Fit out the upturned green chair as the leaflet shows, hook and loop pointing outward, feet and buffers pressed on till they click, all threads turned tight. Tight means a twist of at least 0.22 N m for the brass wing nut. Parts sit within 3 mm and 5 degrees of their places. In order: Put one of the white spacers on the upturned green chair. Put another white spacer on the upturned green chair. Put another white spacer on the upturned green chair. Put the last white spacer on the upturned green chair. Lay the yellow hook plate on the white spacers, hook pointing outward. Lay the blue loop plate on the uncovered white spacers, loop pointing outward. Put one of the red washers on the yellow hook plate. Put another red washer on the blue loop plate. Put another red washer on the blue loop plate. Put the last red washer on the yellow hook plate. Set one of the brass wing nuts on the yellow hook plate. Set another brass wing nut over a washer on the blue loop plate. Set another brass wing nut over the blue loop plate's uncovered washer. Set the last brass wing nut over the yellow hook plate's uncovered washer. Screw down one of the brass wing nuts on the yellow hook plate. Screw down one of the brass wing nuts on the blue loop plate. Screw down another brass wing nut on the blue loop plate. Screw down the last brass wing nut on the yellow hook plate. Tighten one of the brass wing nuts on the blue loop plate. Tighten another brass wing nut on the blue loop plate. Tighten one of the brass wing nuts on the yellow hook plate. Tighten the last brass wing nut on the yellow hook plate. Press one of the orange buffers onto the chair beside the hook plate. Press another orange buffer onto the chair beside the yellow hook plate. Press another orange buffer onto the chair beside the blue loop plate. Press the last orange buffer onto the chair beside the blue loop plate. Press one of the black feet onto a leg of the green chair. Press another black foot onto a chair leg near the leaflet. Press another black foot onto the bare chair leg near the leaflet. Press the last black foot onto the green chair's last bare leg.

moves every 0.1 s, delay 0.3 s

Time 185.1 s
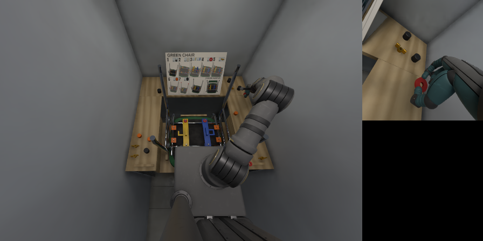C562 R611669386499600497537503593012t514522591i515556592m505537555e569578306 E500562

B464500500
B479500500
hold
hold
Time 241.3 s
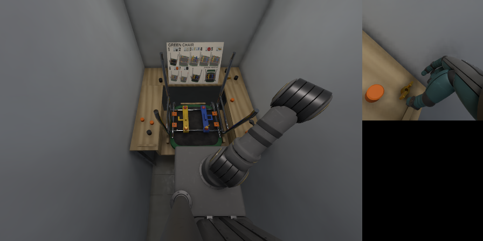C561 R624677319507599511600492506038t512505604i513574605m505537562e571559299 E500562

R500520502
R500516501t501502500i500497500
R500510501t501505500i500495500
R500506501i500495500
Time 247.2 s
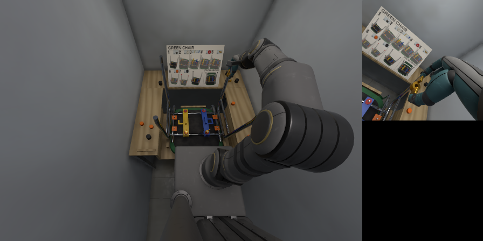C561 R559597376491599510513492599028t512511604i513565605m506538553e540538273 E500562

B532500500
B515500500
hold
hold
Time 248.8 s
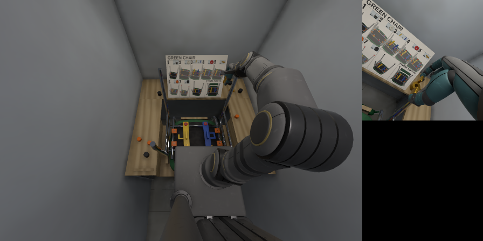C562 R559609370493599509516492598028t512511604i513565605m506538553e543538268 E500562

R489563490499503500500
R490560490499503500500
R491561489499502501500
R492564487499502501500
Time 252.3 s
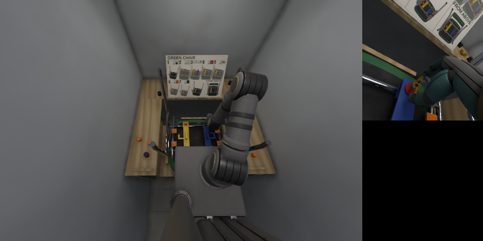C562 R548692353493600502527500596028t512511604i513565605m506538553e554567319 E500562

R500501499505500498500
R499502498509500496500
R499503497513500494500
R499503497513500494500
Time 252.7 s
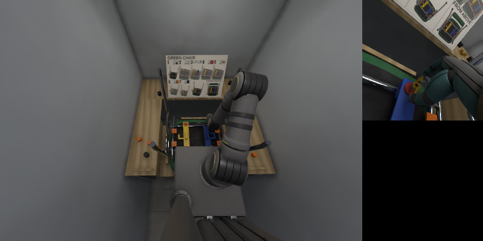C562 R548692353493600502527500596028t512511604i513565605m506538553e554568319 E500562

R500503497510500495500
R500504498506502497500
R500504500503508499500
R500503500501516499500
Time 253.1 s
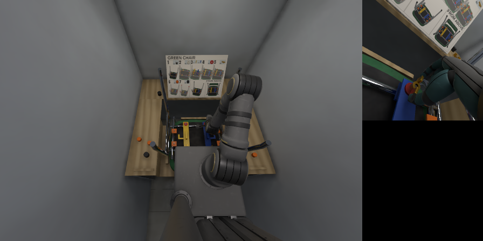C561 R543696354499599515527486595028t512511604i513565605m506538553e548575323 E500562

R500503501500521499500
R499502501500524499500
R499502501500525499500
R499502500500525499500t503512499
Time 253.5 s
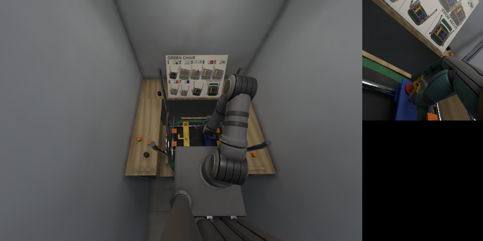C562 R548693353502598518535482592027t512511604i513565605m506538553e552574323 E500562

R499501500499519500500
Rt502509499i501491499
Rt500503500i500497500
Rt499499500i500501500
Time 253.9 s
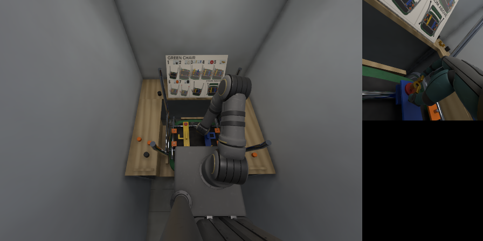C561 R543696354508598517558482580028t512511604i513565605m506538553e542578326 E500562

Rt499498500i500501500
Rt499498500i500501500
Rt499497500i500501500
Rt500494500i500505500m500500502
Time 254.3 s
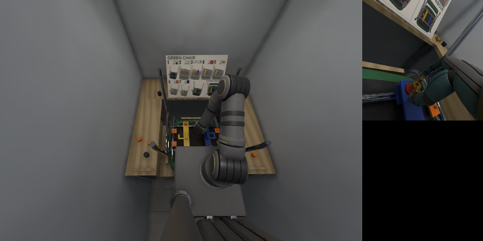C561 R543696354509598516563482576029t513511604i513567605m506538553e541578326 E500562

Rt500496500i500506500m500499505
Rm500498506
Ri500502500m500499506
Rm500500505
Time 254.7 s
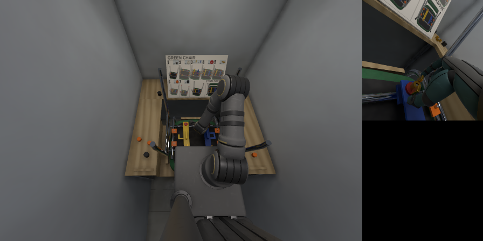C561 R543696354509598516563482576035t512507604i512571605m506538553e541579326 E500562

Rt501500500
Rm500500502
hold
hold
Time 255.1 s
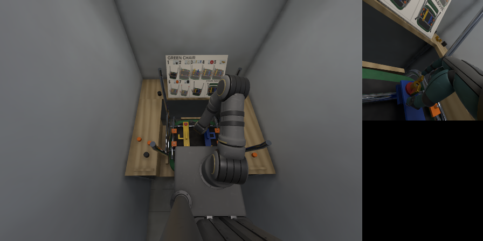C561 R543696354509598516563482576037t512505604i512574605m506536561e541579326 E500562

R501492501
R501483502m500500501
R501474502
R501469501
R502472501
R503478500
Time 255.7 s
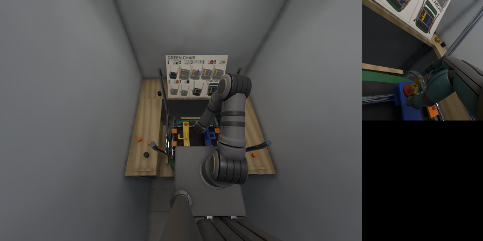C561 R543694354509598516563482576037t513505604i512574605m506536562e541577325 E500562

R503486500
hold
hold
hold
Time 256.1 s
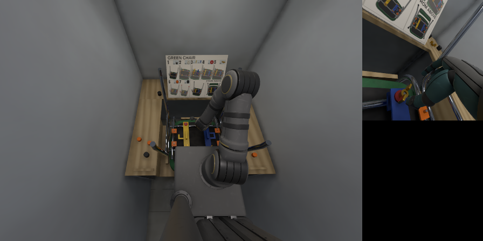C561 R544685354509598516563482576037t513505604i512574605m506536563e541568319 E500562

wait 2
Rt500498500i501502500m499500503
Rt500493500i503507500m499504518
Rt500488500i505511500m499523536
Rt500486499i505512499m500544538
Ri505509499m500548525
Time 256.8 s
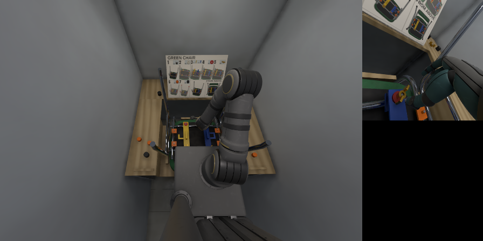C561 R544684354509598516563482576038t513505604i513574605m505536563e541566318 E500562

Rm502533508
Rm501517500
hold
R502499501
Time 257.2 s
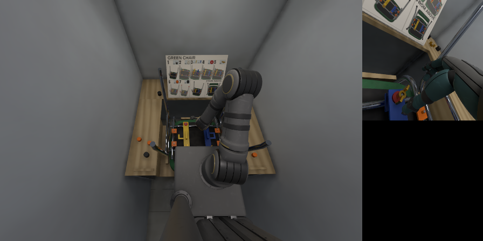C561 R544684354509598516563482576076t513491604i518588605m504572605e541566318 E500562

R510495503501500502500e510495495
R522488505501500503500e517488487
R538481508501501505500
R551474512500501506500t500507501i500497500m500497500
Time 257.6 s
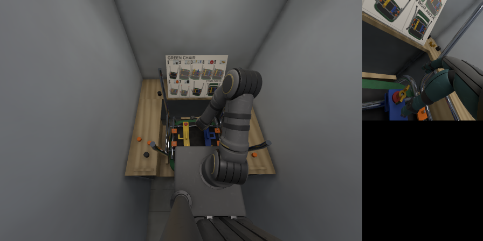C561 R544684354509598516563482576081t513490603i520588605m505589605e541566318 E500562

R561471515500502507500t500512501i500492500m500491500
R567470517500502506500t500515501i500489500m500488500
R570472519499502506500t500512500m500488500
R571474522499501505500t500512500i500491499m500488500
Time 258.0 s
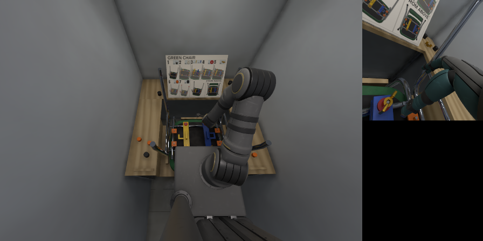C561 R553679357504599517564485575081t513491604i520587605m505589605e547561313 E500562

R572478525499501505500t500512500i500488500m500488500
R571482529498500504500t500507500i500488500m500488500
R570489534498499504500t500505500i500495500m500495500
R567495539497498504500t500499500
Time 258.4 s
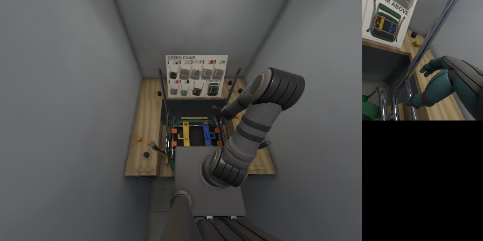C562 R579667362498599516566490574056t513507605i520575605m505575605e560552302 E500562

R563503543497497504500t500504500i500499500m500499500
R558508547497497504500t500501500i500498500m500498500
R549513550498496503500t500503500
R540515552499496503500t500507499i500496500m500496499
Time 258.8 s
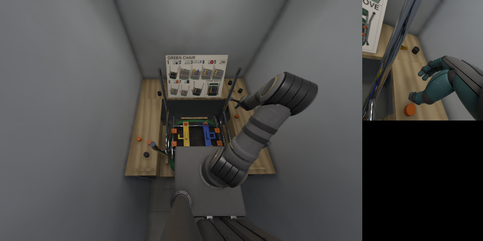C562 R600663372493599513566495575039t513514605i520565605m505565605e568556302 E500562

R527516554500495503500t500499500i500499500m500499500
R516515556501495503500t500498500
R500512560504495503500
R487509562506496504500
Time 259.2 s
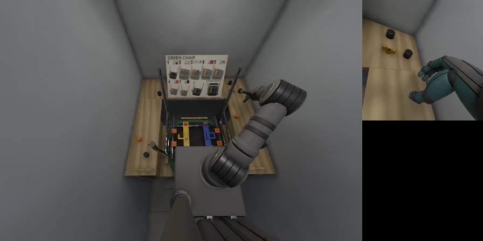C562 R617666387488599510563500577033t513517605i520563605m505563605e577570309 E500562

R472508560508496505500
R464509554509497505500
R466513540508497505500
R475517526
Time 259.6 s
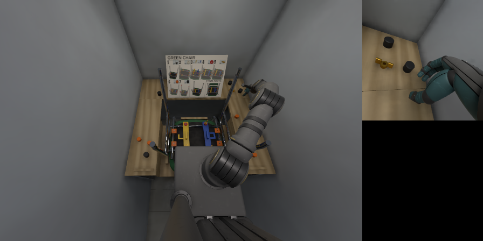C562 R620670404484598511559501581034t513516604i520563605m505563605e578588317 E500562

R486514514504499502500
hold
hold
hold
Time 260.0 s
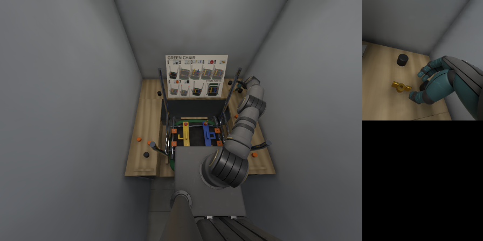C562 R610674419478596517556498583035t513515604i520563605m505563605e574602322 E500562

hold
hold
hold
R500500500
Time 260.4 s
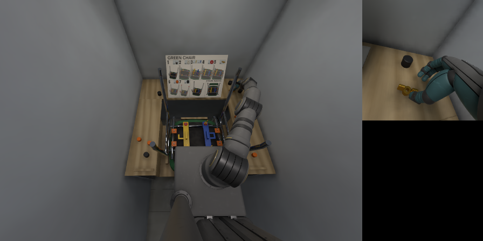C562 R608676421477595519556497583035t513515604i520563605m505563605e574605323 E500562

Re504502498
R500502500
R498509501500500501500
R496517502500501501500
R494523503
R494523503
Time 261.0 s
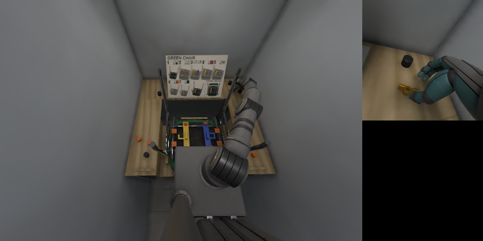C562 R608677421477595519556497583035t513515604i520563605m505563605e574606322 E500562

R494519502500500500500e488541498
R495514500t500504500i500497500m500497500e492531498
Rt500505500i500495500m500495500e495518499
Rt500505500
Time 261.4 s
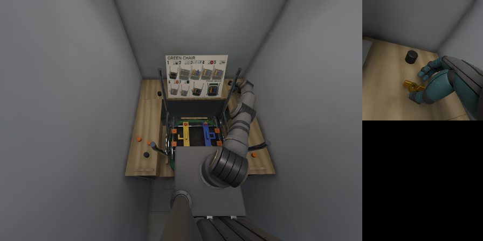C563 R608690416477595519557497582035t513515604i520563605m505563605e573621317 E500562

Rt500505500i500495500m500495500
Rt500504500i500495500m500495500
R500500500t500504500i500495500m500495500
Rt500504500i500495500m500495500
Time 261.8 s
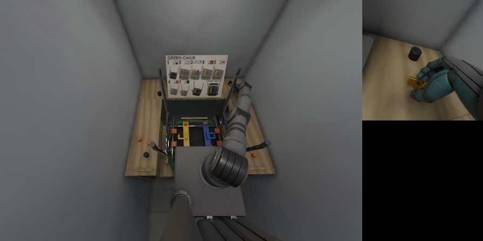C562 R606686421477595519557497582026t513520605i520558605m505558605e570622322 E500562

Rt500504500i500495500m500495500
Rt500505500i500495500m500495500
R500500500500500499500t500498500i500504500m500504500e502492502
R499501501500500494500t500497500i500506500m500506500
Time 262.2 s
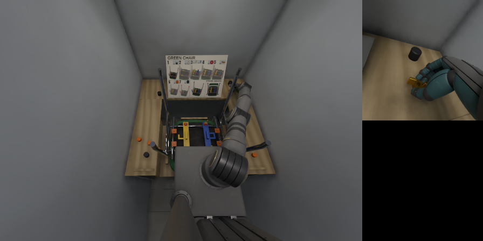C562 R606686421477595519557497582016t513524605i520553605m505553605e570622322 E500562

R499501500500500490500t500497499i500507499m500507499
R499501500500500491500i500503500m500506500
Rm500502500
Ri500499500m500499500
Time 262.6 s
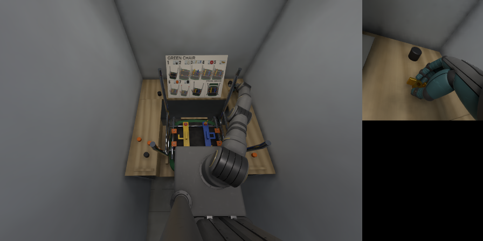C562 R606686422479596519557495582019t513523605i520555606m505554605e570620322 E500562

Rt498500500
hold
Rt498502501i500497500m500498501
Rt499503500i500495500m500496500
